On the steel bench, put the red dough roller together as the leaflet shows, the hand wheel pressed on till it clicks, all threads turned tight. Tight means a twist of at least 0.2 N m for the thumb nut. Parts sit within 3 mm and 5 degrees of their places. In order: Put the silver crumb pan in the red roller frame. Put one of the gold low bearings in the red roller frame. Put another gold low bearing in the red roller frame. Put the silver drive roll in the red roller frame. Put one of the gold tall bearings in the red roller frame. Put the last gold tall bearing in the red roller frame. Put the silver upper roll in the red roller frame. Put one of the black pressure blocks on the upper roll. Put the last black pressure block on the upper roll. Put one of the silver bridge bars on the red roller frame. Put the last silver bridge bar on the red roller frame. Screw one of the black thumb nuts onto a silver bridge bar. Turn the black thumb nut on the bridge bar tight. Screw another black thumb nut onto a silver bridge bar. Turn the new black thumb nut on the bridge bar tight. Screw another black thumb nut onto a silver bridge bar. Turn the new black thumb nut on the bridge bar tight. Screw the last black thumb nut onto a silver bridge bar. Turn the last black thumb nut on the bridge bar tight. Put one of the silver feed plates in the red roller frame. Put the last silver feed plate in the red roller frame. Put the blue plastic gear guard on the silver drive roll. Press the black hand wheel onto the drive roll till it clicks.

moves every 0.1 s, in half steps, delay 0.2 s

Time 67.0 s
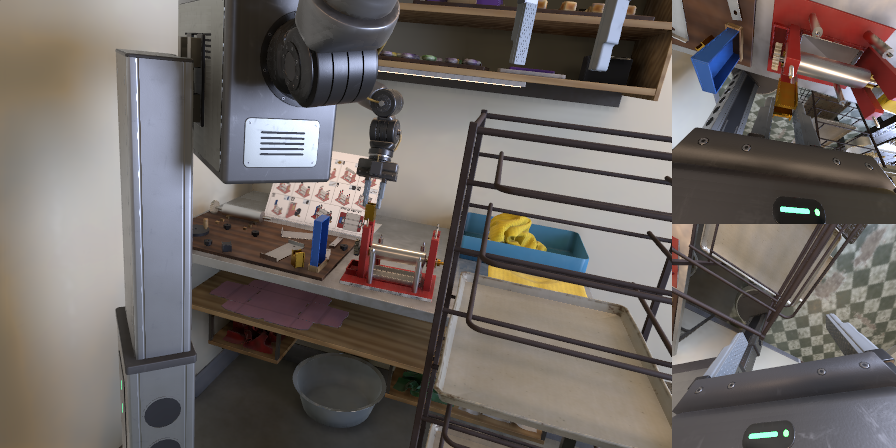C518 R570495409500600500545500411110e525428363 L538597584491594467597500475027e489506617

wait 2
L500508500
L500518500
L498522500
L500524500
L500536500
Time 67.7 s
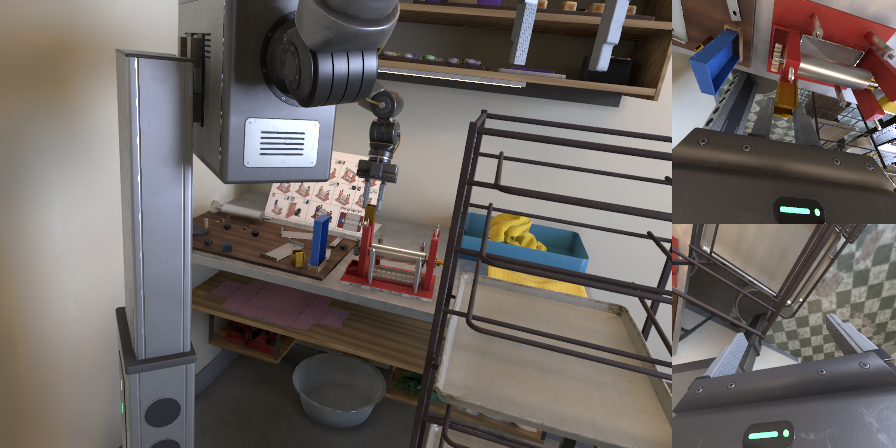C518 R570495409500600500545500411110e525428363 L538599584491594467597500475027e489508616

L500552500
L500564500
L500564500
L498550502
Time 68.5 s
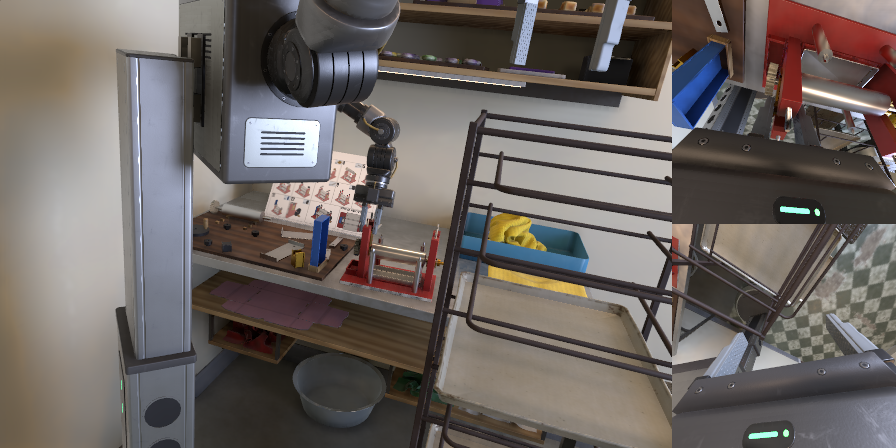C518 R570495409500600500545500411110e525428363 L538617583491594467597500475027e492518613

L500500500500500500510
L500500500500500500509
hold
L498500500
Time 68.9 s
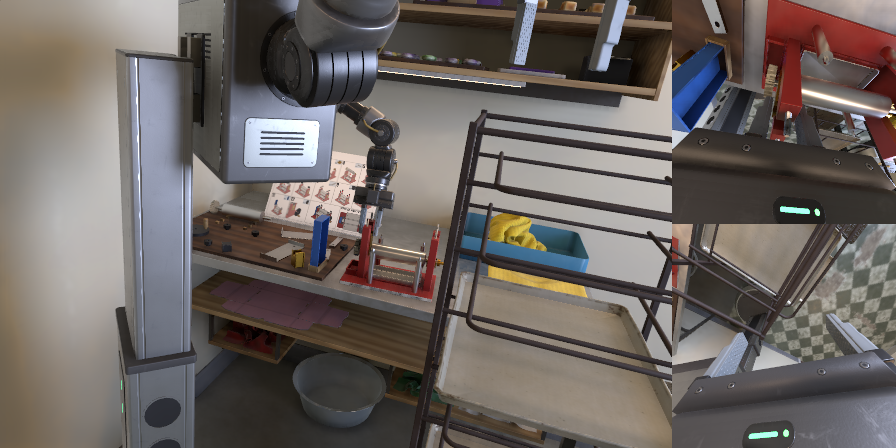C518 R570495409500600500545500411110e525428363 L538617584491594467597500475036e492519613

L498496500
L498476500500498500500
L498450500500492500500
L484424502502482500500
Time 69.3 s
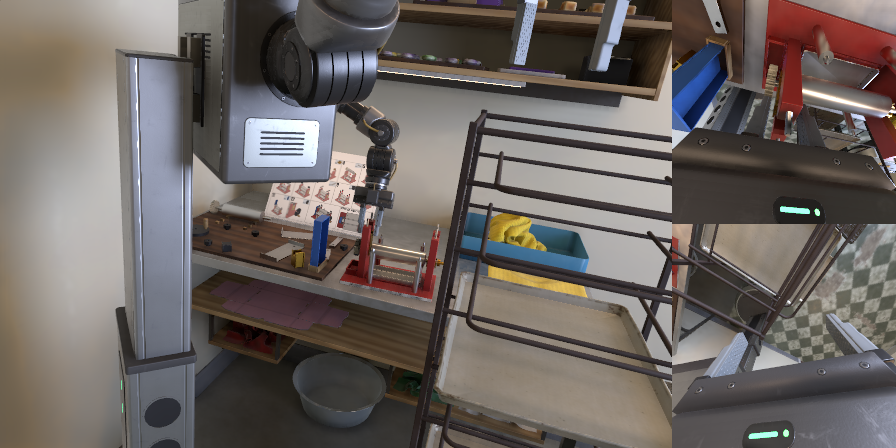C518 R570495409500600500545500411110e525428363 L538616583492594467597500475036e491518614

L466410501502472500505e438448542
L440414502502466500500
L418432502502466500500
L400456504500464500500
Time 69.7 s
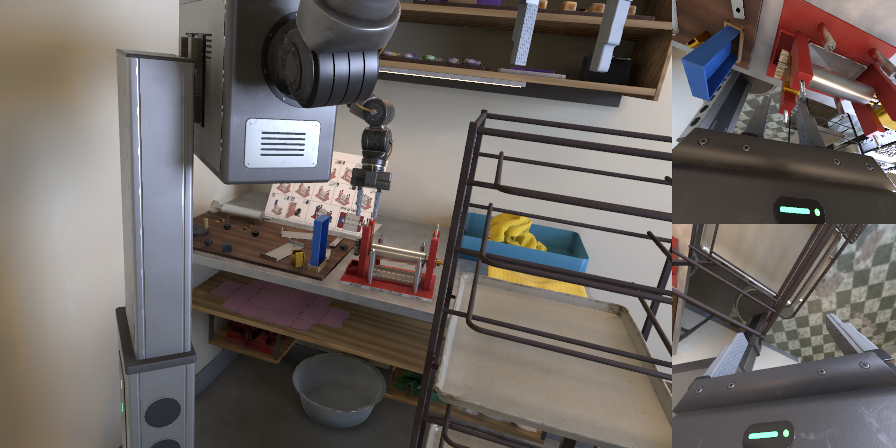C518 R570495409500600500545500411110e525428363 L530598584499595468600500495041e479509621

L392478505498464500500
L390500505498464500500
L392516505498466500500
L396532504498466500500
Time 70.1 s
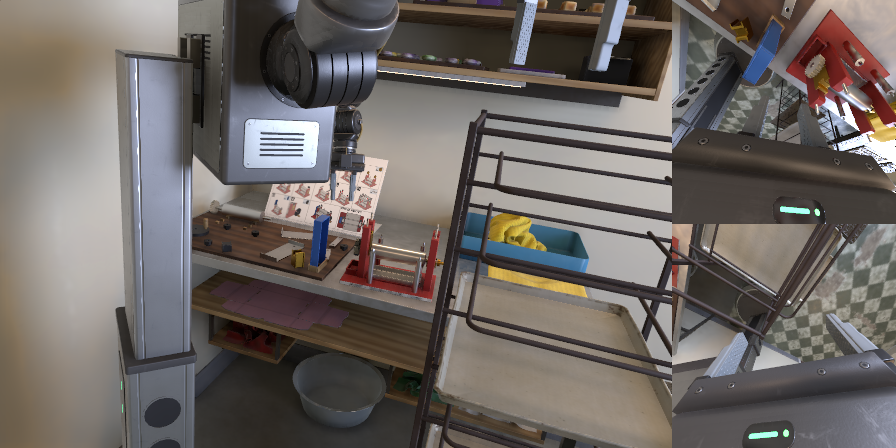C518 R570495409500600500545500411110e525428363 L512594585506595468599499517041e454507628

L404548501496466500500
L424568501496468500500
L448584503498472500500
L474596503498482500500e493534495
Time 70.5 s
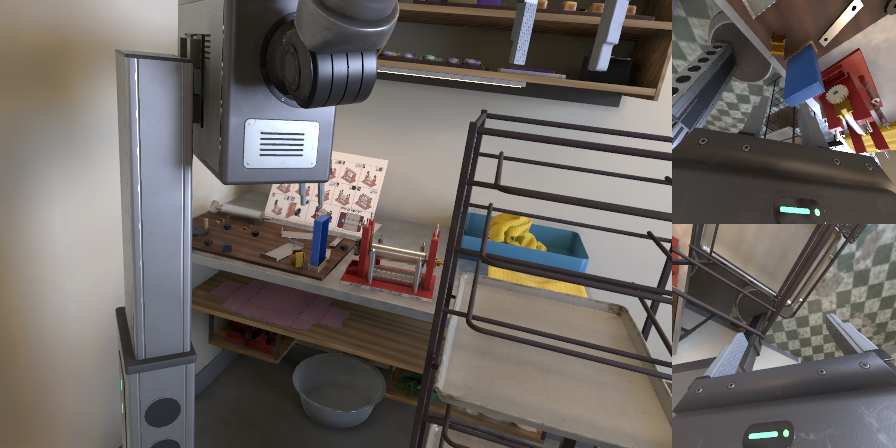C518 R570495409500600500545500411110e525428363 L492605585514594469591500541041e433511628

L492598501e520538496
L502588502e530536497
L500572500
L500548500
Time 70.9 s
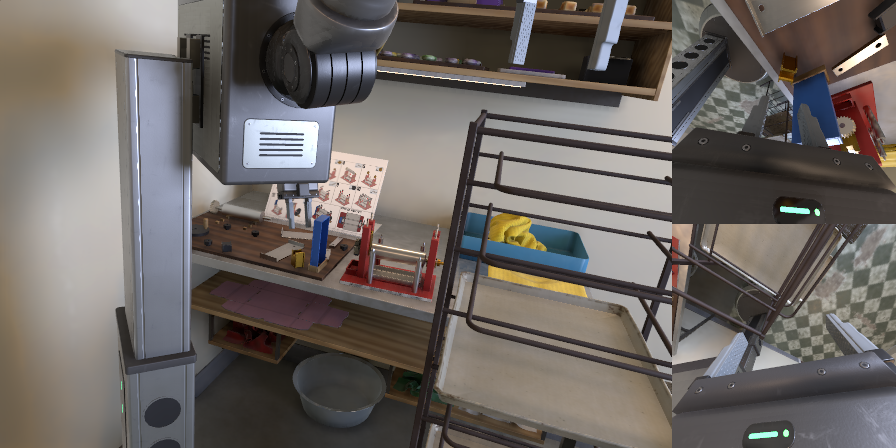C518 R570495409500600500545500411110e525428363 L490624585515594469589501546041e434518627

L498530500
L498514500
hold
hold
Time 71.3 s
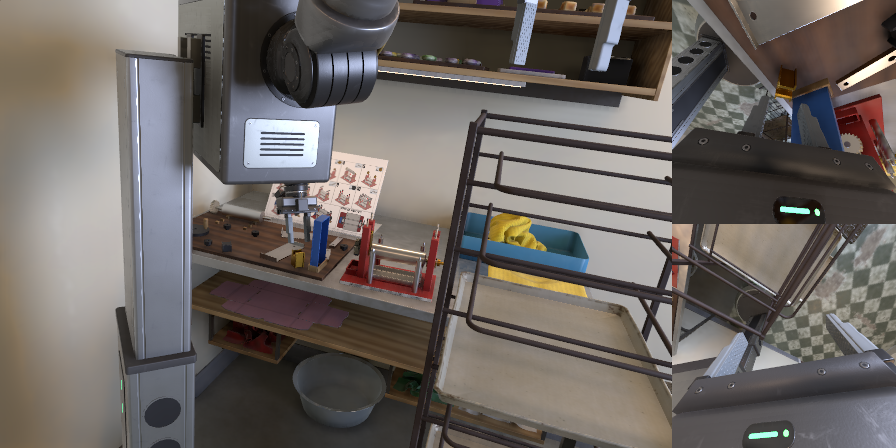C518 R570495409500600500545500411110e525428363 L489629585516594469589500546041e436522626

hold
hold
hold
L500520498
L500538498
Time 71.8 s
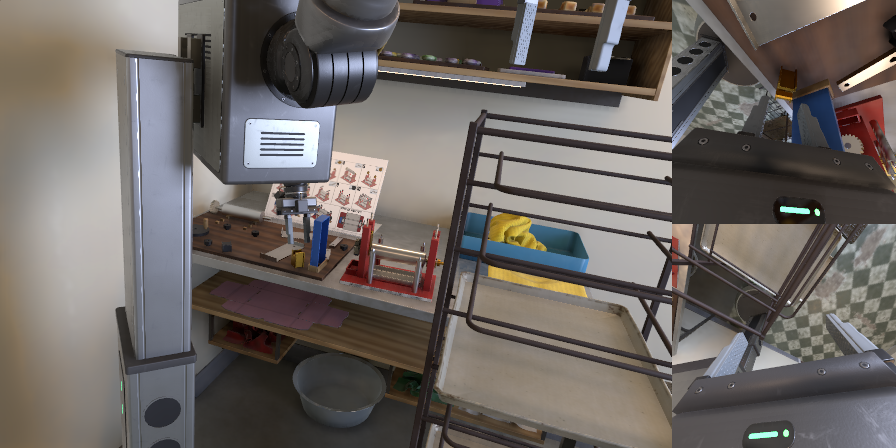C518 R570495409500600500545500411110e525428363 L490629585516594469589500546041e436522626

L500546498
L502536500502498500500
L500522500
hold
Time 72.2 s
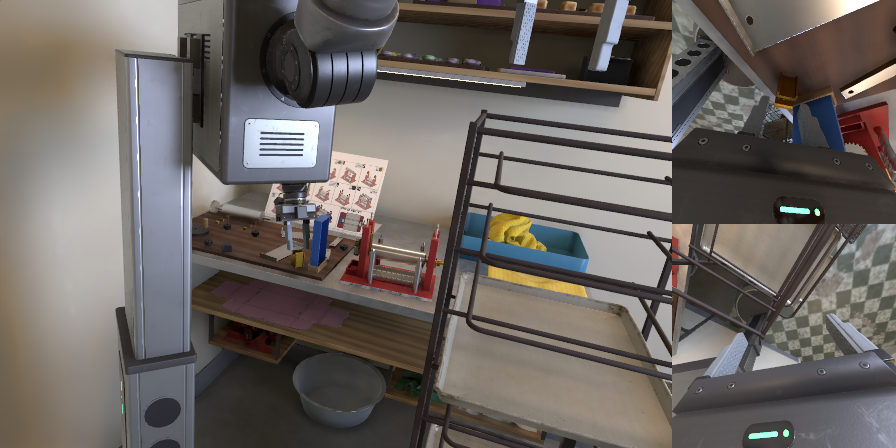C518 R570495409500600500545500411110e525428363 L490636585516594469589500546041e439527625

hold
L500498500500500500460
hold
L502500500
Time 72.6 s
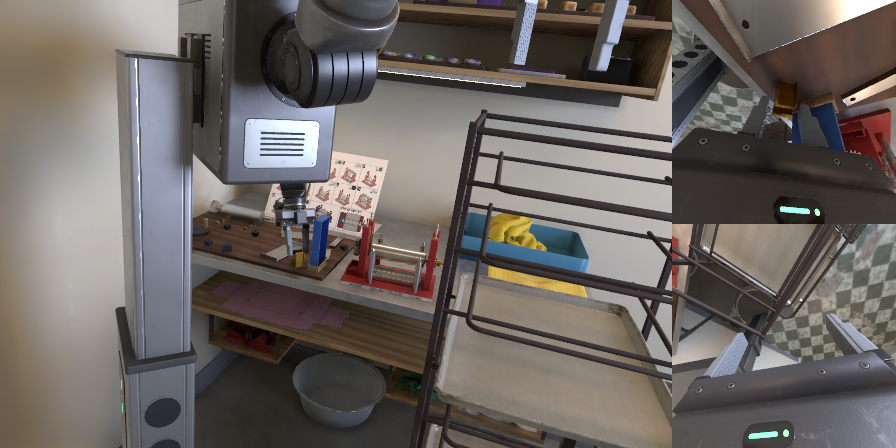C518 R570495409500600500545500411110e525428363 L489638585516594470588500547041e439527625

hold
hold
hold
hold
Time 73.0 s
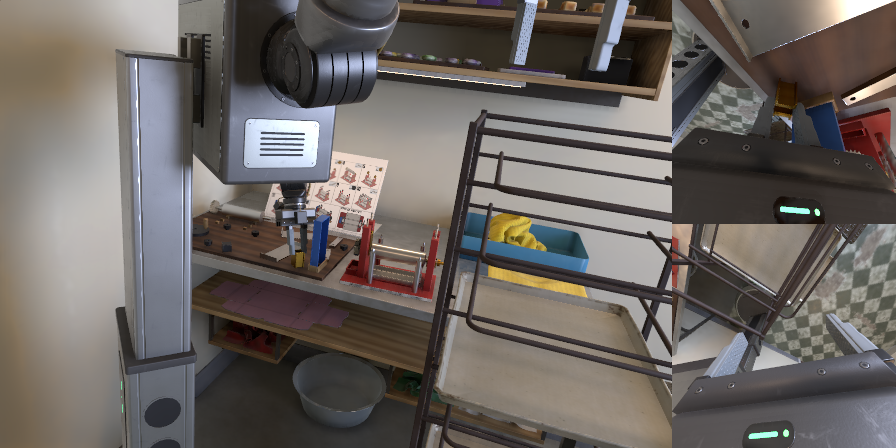C518 R570495409500600500545500411110e525428363 L490638585516594470588500547027e439527625

hold
L500474500
L500446500
L500412500
L500390498
L500378498
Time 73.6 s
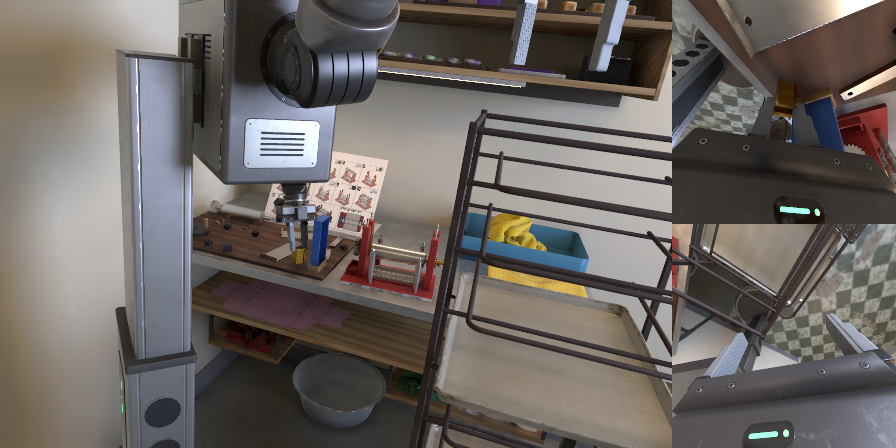C518 R570495410500600500545500411110e525428363 L490629585516594470588500547027e436522626

L500380498500504498500e466444503
L502394500507524493500e476448504
L508406503515546488500
L518420502521562484500
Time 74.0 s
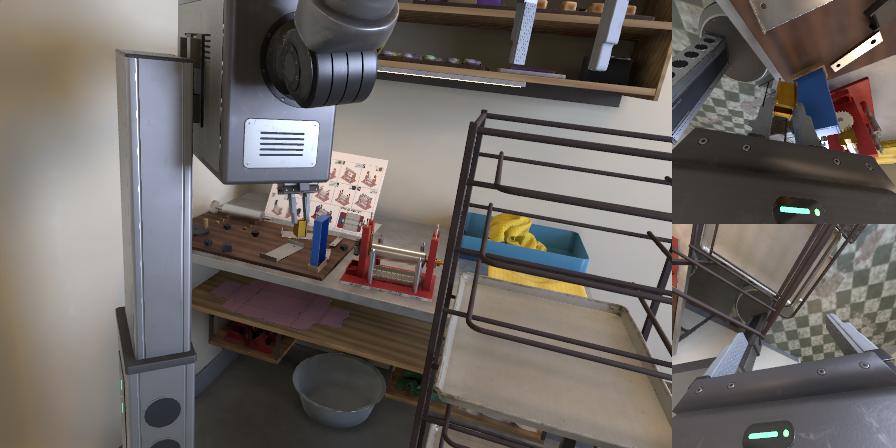C518 R570495409500600500545500411110e525428363 L490608585516594471589498545027e429511627

L530426503523570484500
L542434502525574484500
L552442501525574486500
L562450500525576488500
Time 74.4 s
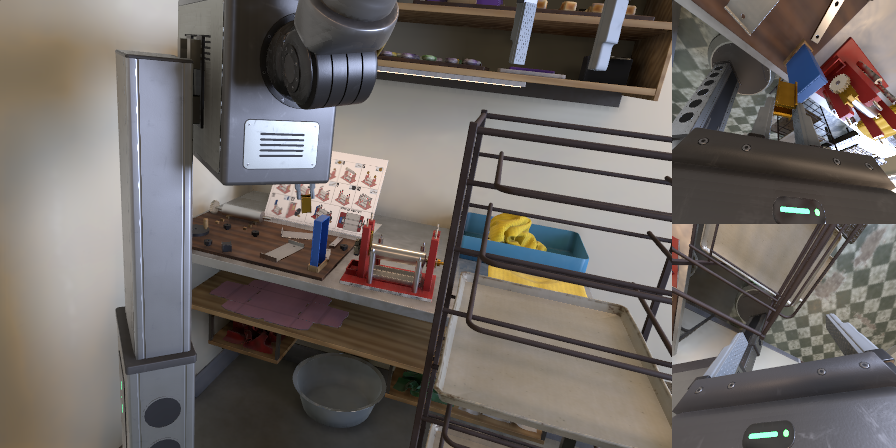C518 R570495410500600500545500411110e525428363 L494592586515596478599485503027e433506628

L566458500523574490500
L572466499523574490500e590472495
L574474499523574490500e591470489
L576480497523576492500e597464482
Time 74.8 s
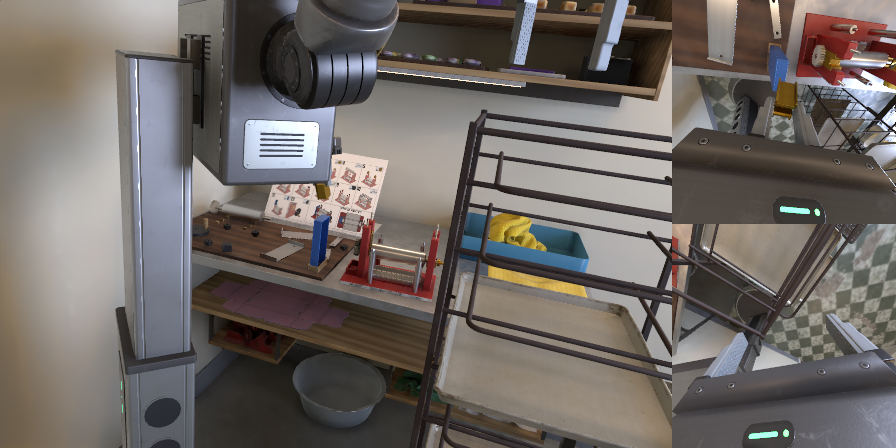C518 R570495409500600500545500411110e525428363 L507582586514598487582481445027e450501628

L576484495524574496500e598462478
L578488492524574498500e600458472
L578490492524576498500e597458464
L575494491522576500500e589468463
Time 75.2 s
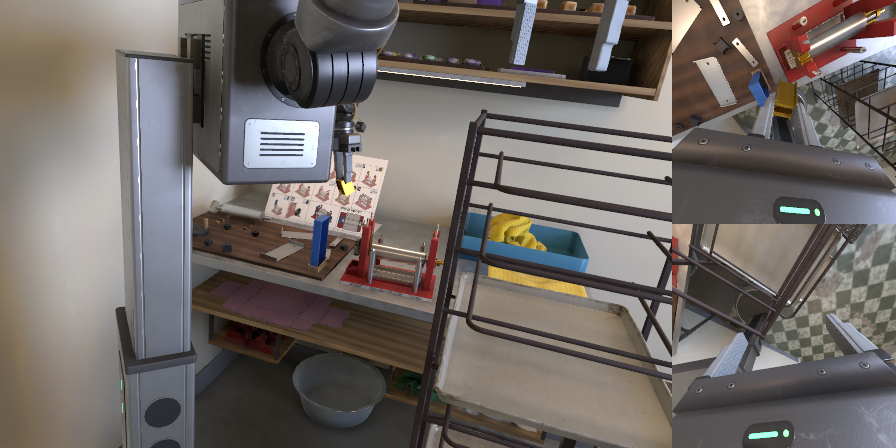C518 R570495410500600500545500411110e525428363 L521580585513599495548489413027e469494625

L575496491522576500500e584480460
L575500489522576502500e586486453
L575502489522576504500
L575504487523574506500
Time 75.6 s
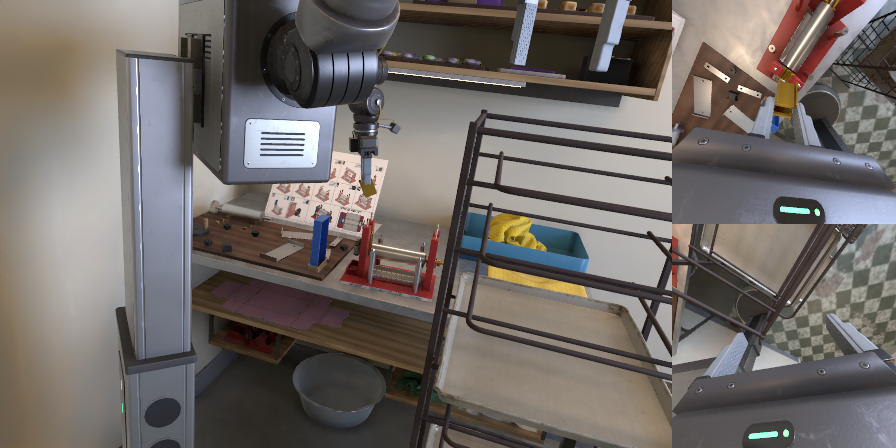C518 R570495409500600500545500411110e525428363 L536579584512599504498504400027e487489617

L575506485523574508500
L575508483523574510500
L572510481521574512500
L572512481521574514500
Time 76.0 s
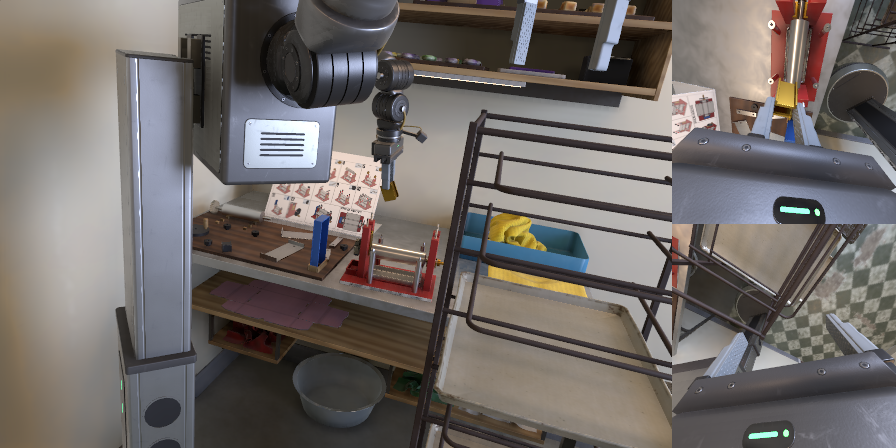C518 R570495409500600500545500411110e525428363 L553581581511598514443518420027e503488606

L572512479521576514500
L570514479520574516500e565498421
L568516479520574518500e560504420
L568518477520572518500e556512418
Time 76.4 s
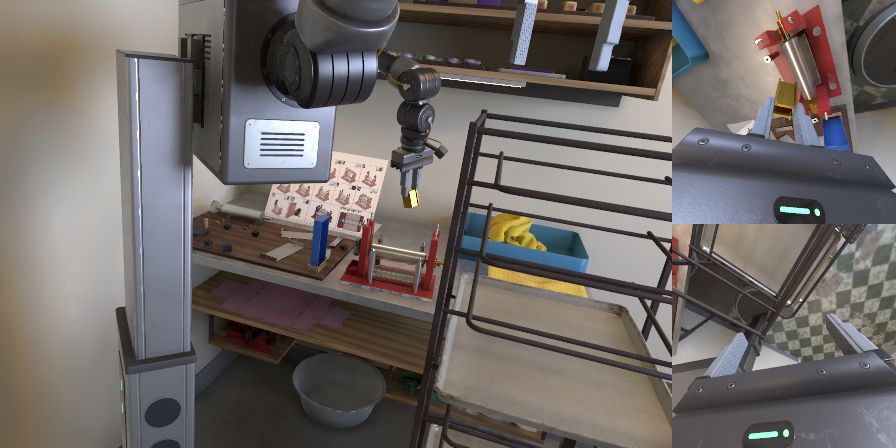C518 R570495409500600500545500411110e525428363 L568584577510597522410518461027e517488591

L562522478520568520500
L554522481518560518500
L543524484514550517500
L525530489509534511500
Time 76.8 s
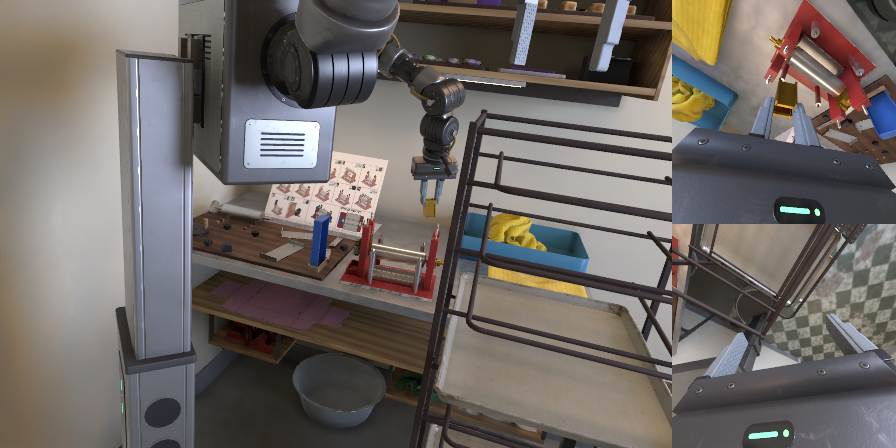C518 R570495409500600500545500411110e525428363 L581588573509595530401506508027e528491575

L510534497507520505500
L502530502502508502500
L500522502
L500510500
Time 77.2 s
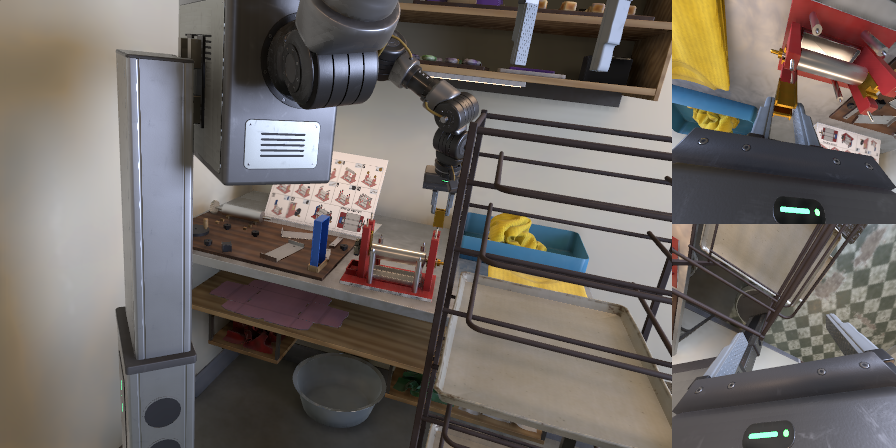C518 R570495409500600500545500411110e525428363 L584594572509594533403500525027e531496568

hold
hold
hold
hold
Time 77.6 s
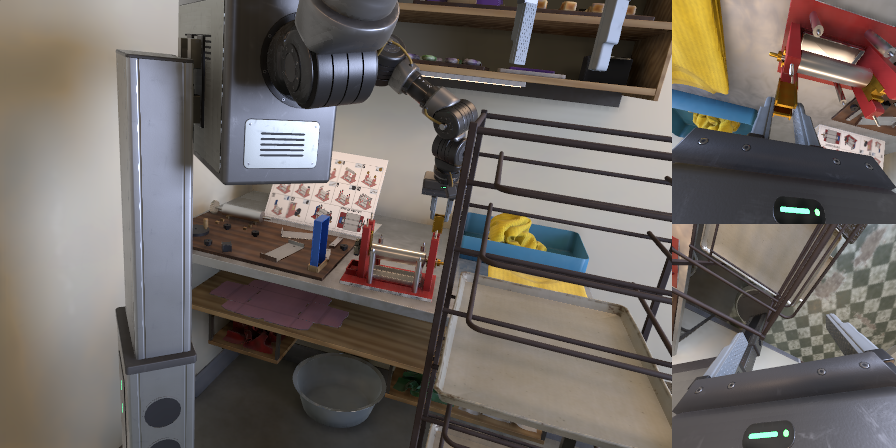C518 R570495409500600500545500411110e525428363 L584596572509594533403500525027e531497568

hold
hold
L498508498
L498516496
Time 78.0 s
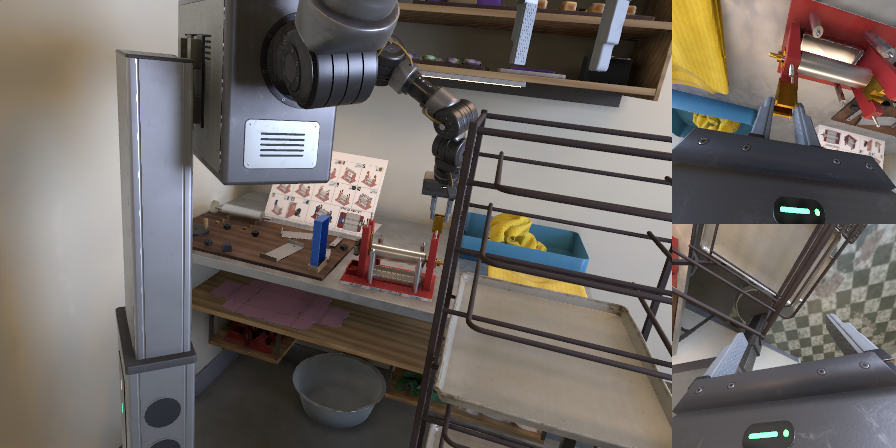C518 R570495409500600500545500411110e525428363 L584596572509594533403500525027e531497568

L498522496
L500524500
L500538500
L500552500
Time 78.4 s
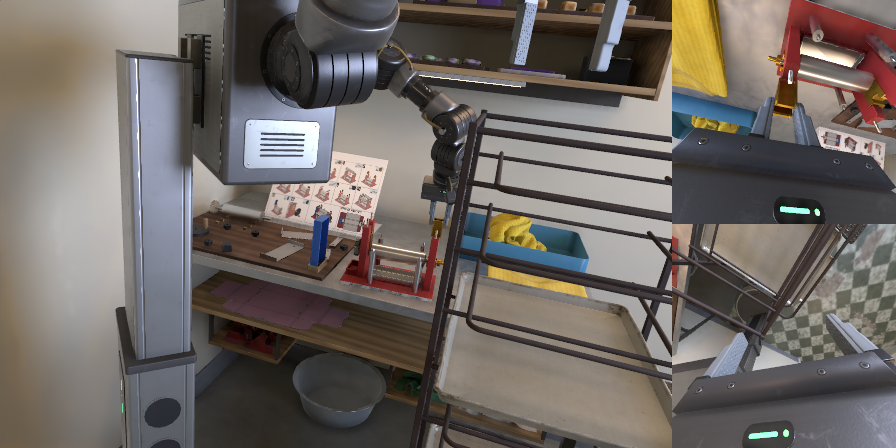C518 R570495409500600500545500411110e525428363 L584601571509594533403500525027e531500567

L500562500
L500562500
L498550500
L498532498
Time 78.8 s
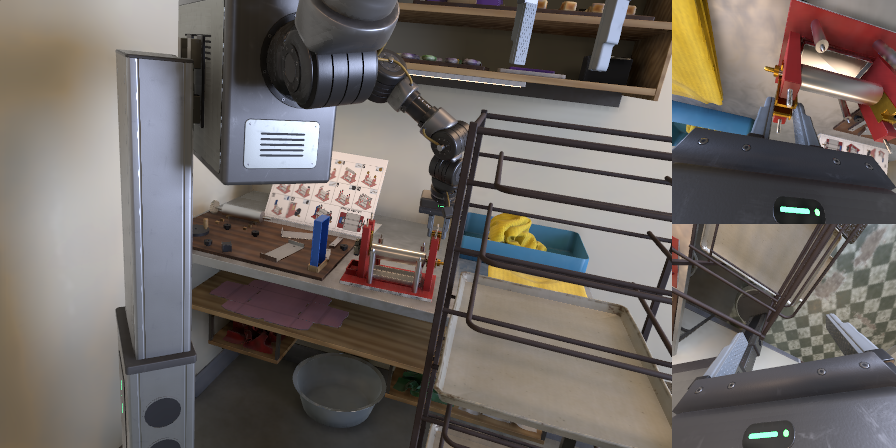C518 R570495409500600500545500411110e525428363 L584614571508594533403500525027e532510565

L498514500
hold
L500498498
hold
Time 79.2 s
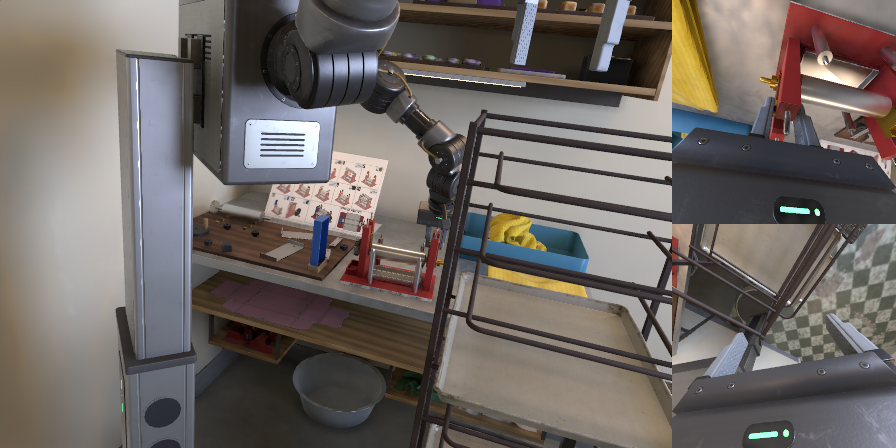C518 R570495409500600500545500411110e525428363 L584617571509594533403500525027e532514564

hold
hold
L500498500500500500510
L500498500500500500509
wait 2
L498496500
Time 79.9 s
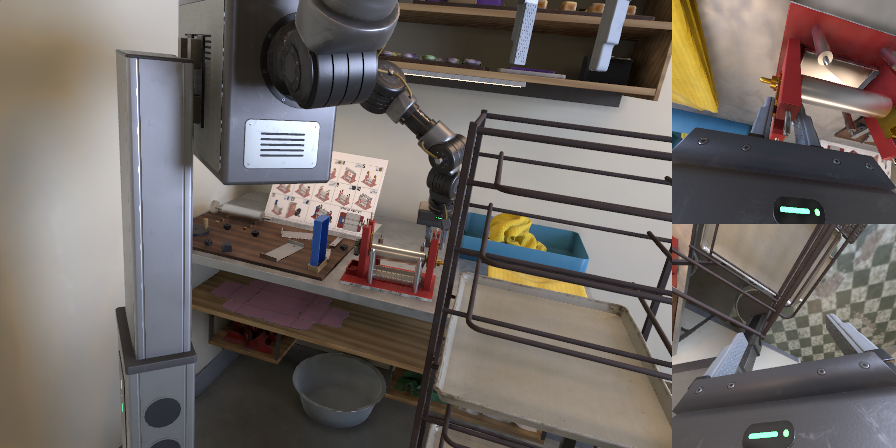C518 R570495409500600500545500411110e525428363 L584617571509594533403500525036e532514563

L498476500500498500500
L496452504500494498500
L477428516496488496500
L457418530493482495520
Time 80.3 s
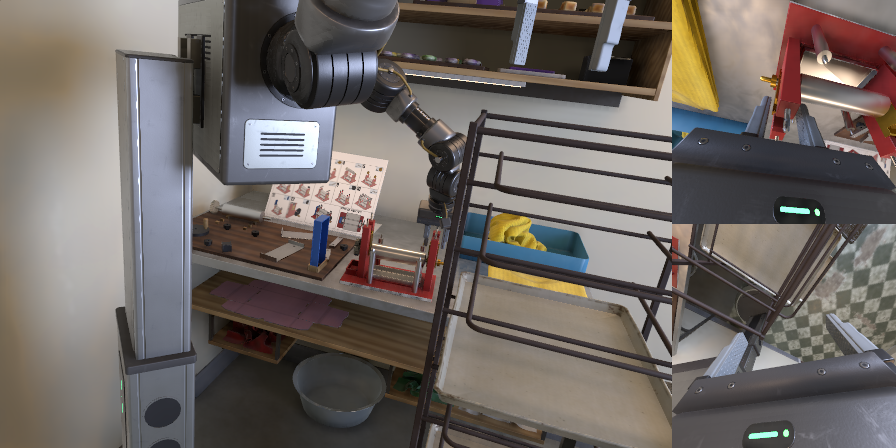C518 R570495409500600500545500411110e525428363 L584614571509594533403500524036e532510565

L434428547491478495500
L417448556491476495500
L406468566491474495500
L404480568491474495500
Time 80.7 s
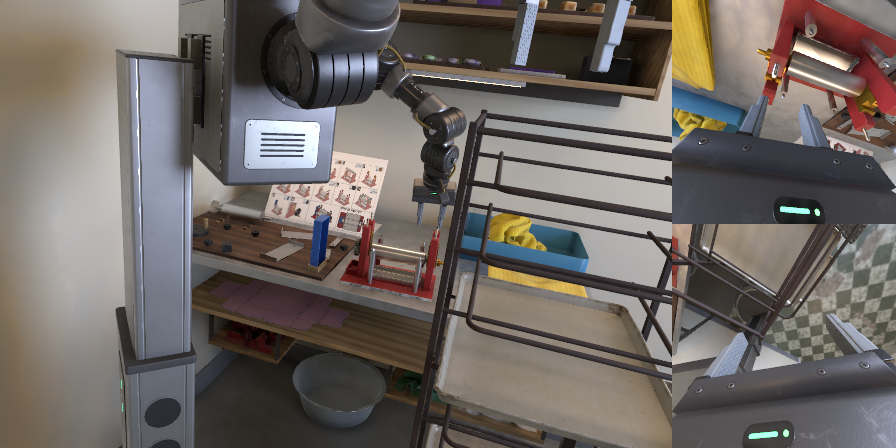C518 R570495409500600500545500411110e525428363 L572598579508595530401506510056e524496583

L404490568492474497500
L404496568492476497500
L402502566492476497500e408504587
L402506568491474495500e398520586
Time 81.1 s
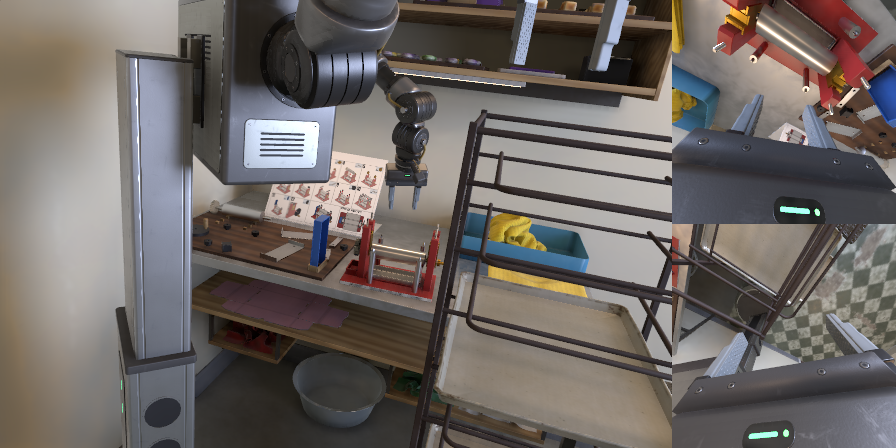C518 R570495409500600500545500411110e525428363 L556596591507596526401509494056e508493602

L404510568492474497500
L404512570494474497500
L406514566494476497500
L406514564494476497500
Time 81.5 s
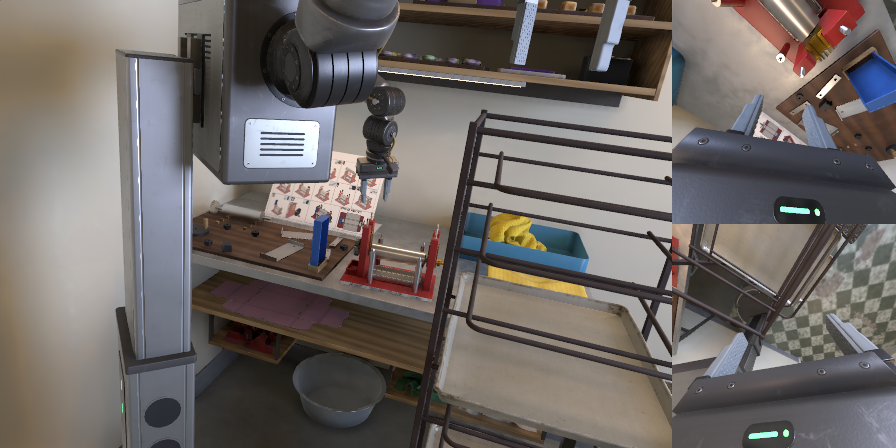C518 R570495409500600500545500411110e525428363 L537597604506597522403511476056e488496617

L406516564492476497500
L404520566492476497500e379526538
L404522568494474499500e384532529
L406522567494474499500e390524521
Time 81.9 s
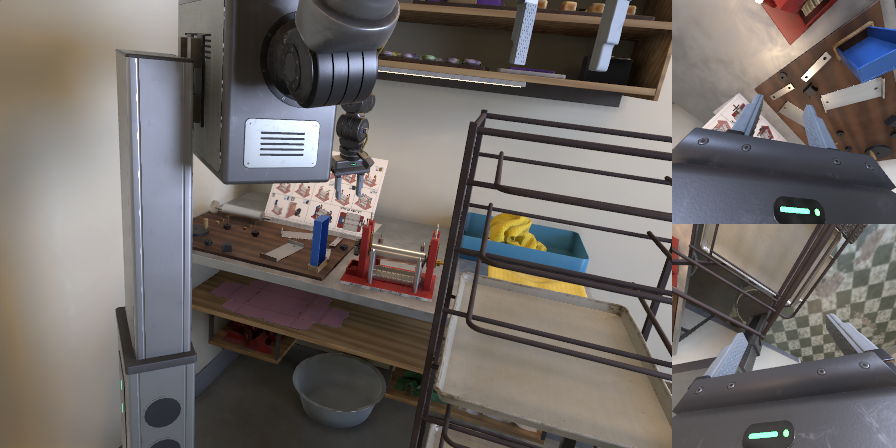C518 R570495409500600500545500411110e525428363 L515600618505598518410512458056e465499626

L406522567494474499500e397514512
L408522565494476497500
L406526566494476497500
L406526564494476499500
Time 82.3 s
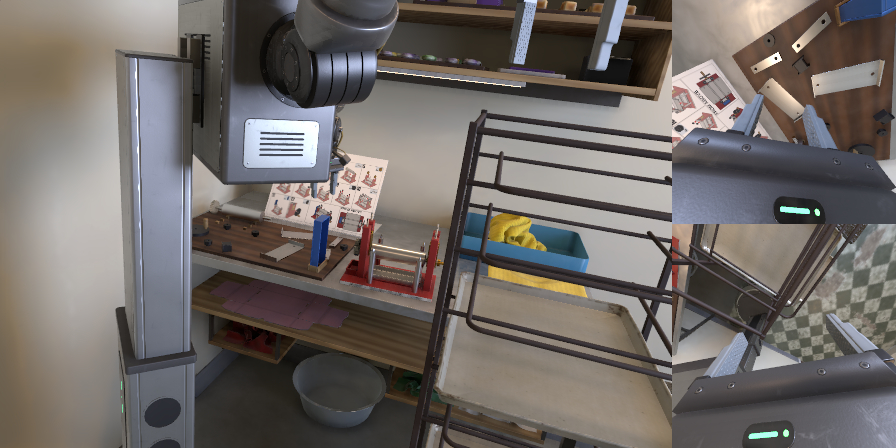C518 R570495410500600500545500411110e525428363 L497605632503599514419511443056e444503629

L406528566494474499500
L408528565494474499500
L408530565494474499500
L410530563494474501500
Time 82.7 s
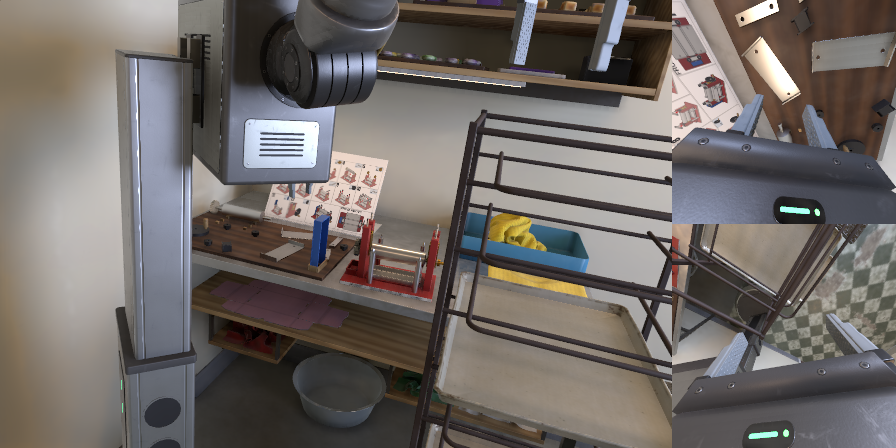C518 R570495409500600500545500411110e525428363 L478610644503599510430509429056e427505627

L410532563494474501500
L408532565494474501500
L408534565494476499500
L410536563494476501500
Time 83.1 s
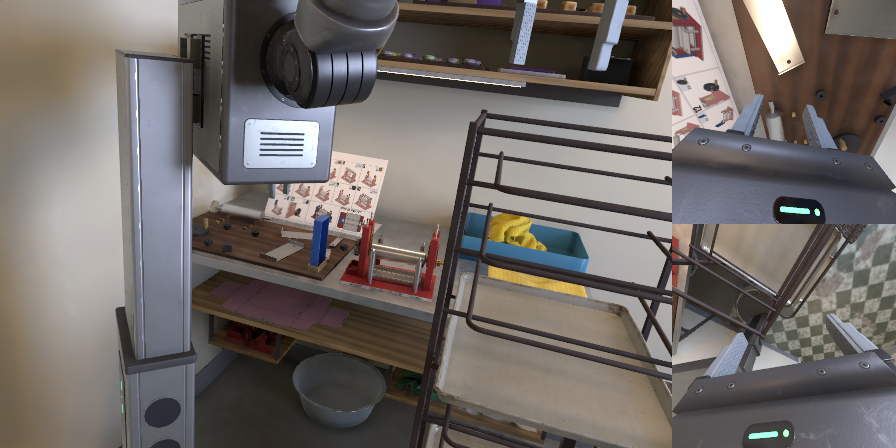C518 R570495409500600500545500411110e525428363 L462616655501600506442506419056e420508626

L412536561496476500500
L419536558496476500500
L430534549496480500500
L446530540498484500500
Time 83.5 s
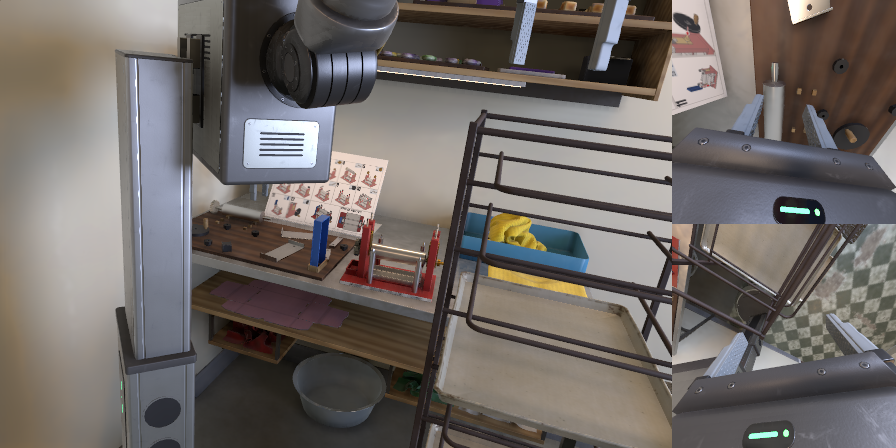C518 R570495409500600500545500411110e525428363 L442624669501600502459502409056e421512626

L464524526498490502500
L479518514500492502500
L492510505
hold
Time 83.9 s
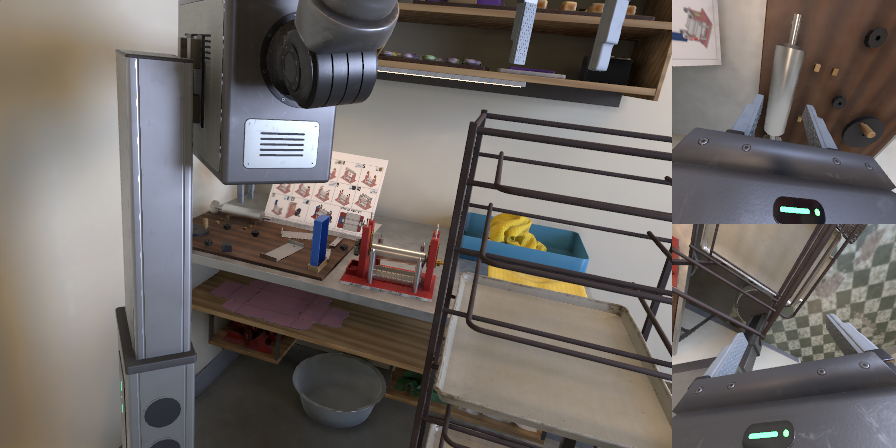C518 R570495409500600500545500411110e525428363 L434629675500600500466500406056e426518626

hold
hold
hold
hold
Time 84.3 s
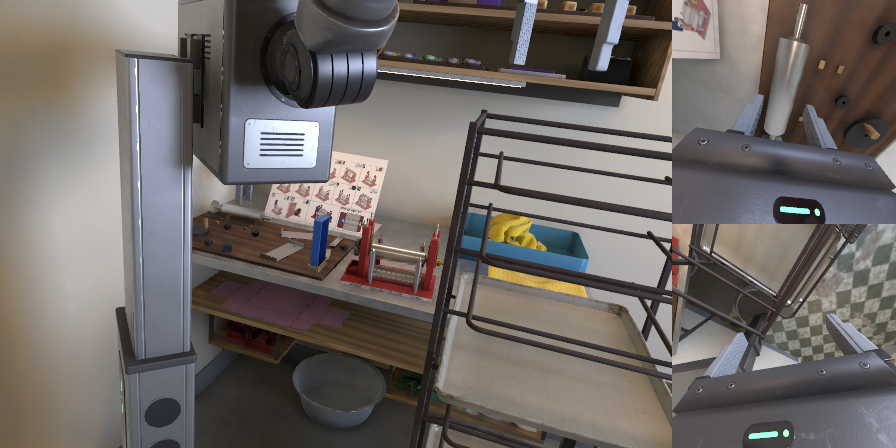C518 R570495409500600500545500411110e525428363 L434630675500600500467500406056e426518626

hold
L500500502
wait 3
L500518502
L498536504498498498500
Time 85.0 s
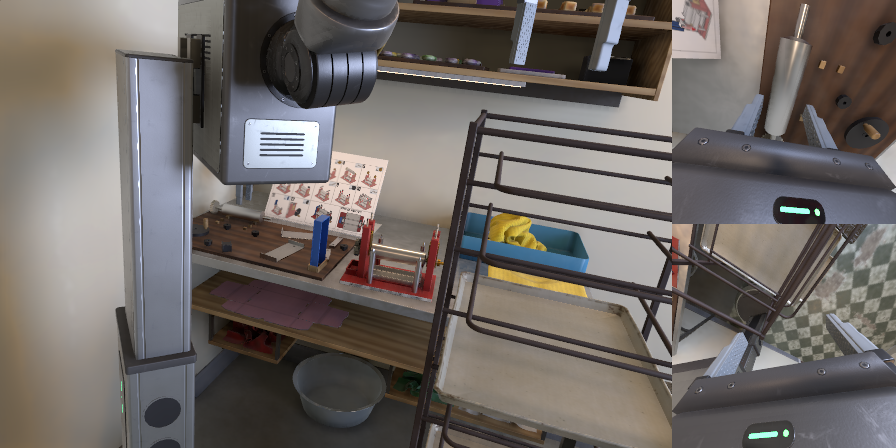C518 R570495409500600500545500411110e525428363 L434630675500600500467500406056e426518626

L498550504
L500550502
L500544500
L500532500
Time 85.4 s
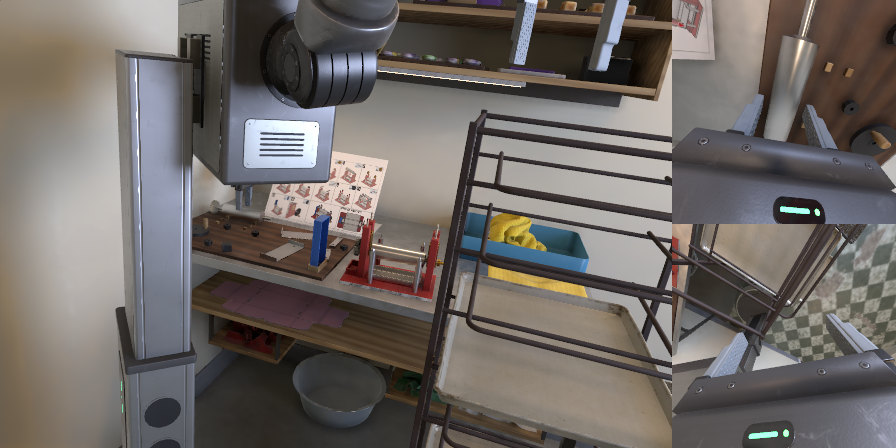C518 R570495409500600500545500411110e525428363 L434638676500600499468499405056e431527624

L500518500
hold
hold
L500500500502500500460
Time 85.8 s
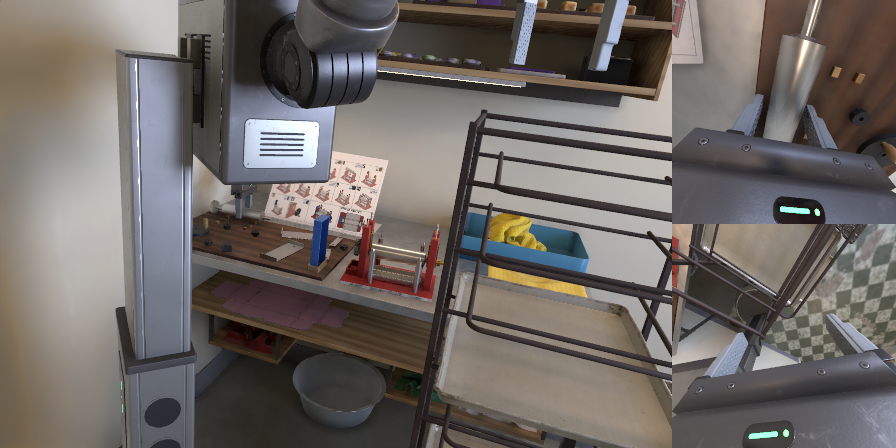C518 R570495409500600500545500411110e525428363 L433643676500600499468499405056e434533623

L500500500500500500460
L500500500500500500460
L500500502500500500460
L500500504502500500490
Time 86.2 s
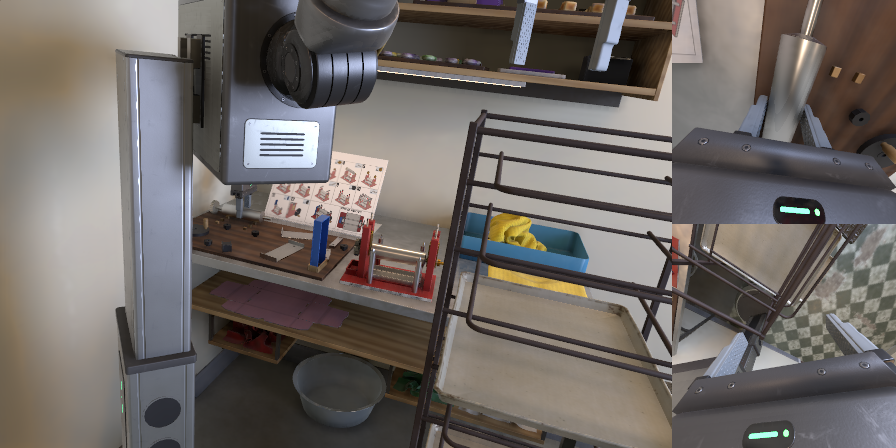C518 R570495409500600500545500411110e525428363 L433643675500600499468499405044e433532623

L500500504502500500490
L500500504500500500490
hold
hold
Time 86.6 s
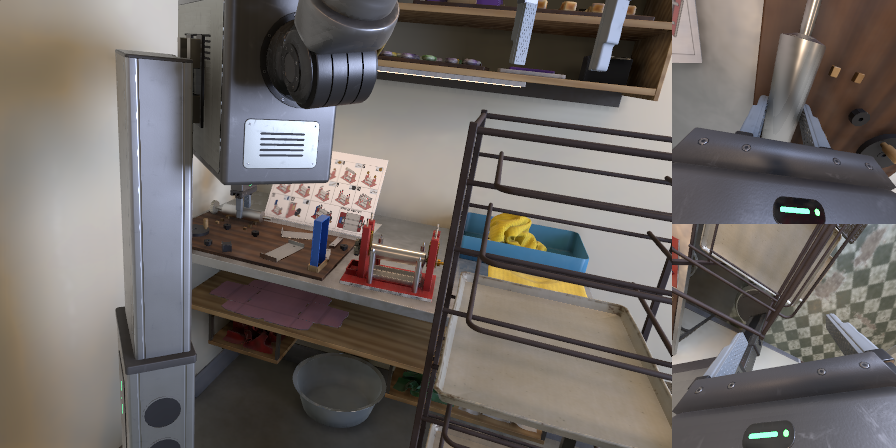C518 R570495409500600500545500411110e525428363 L433643675500600499468499405043e433533623

L500500504502500500500
hold
hold
L508480497
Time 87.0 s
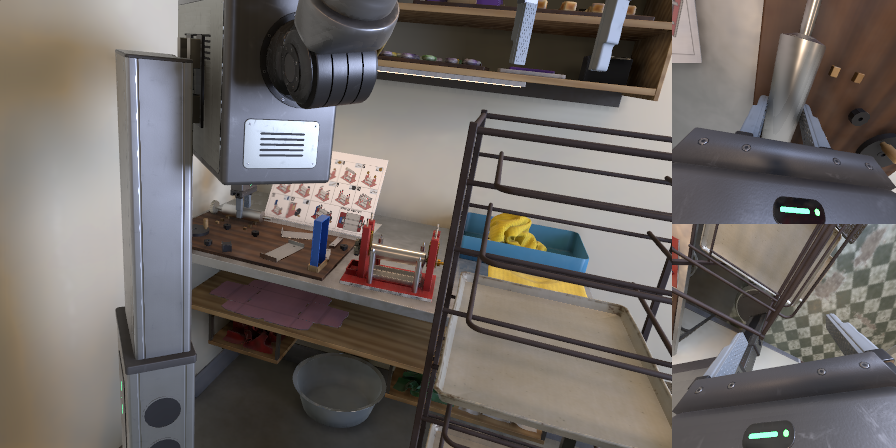C518 R570495409500600500545500411110e525428363 L433643675500600499468500405043e433533623

L519460490
L541442468
L563430446500498500500
L582428432
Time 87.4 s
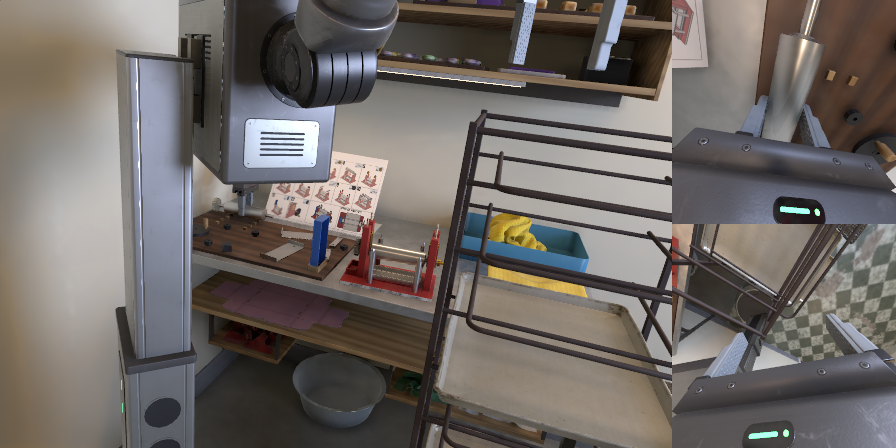C518 R570495410500600500545500411110e525428363 L437638674500600500468500405043e430524625

L586434429
L587442429
L588446431498498500500
L590448431
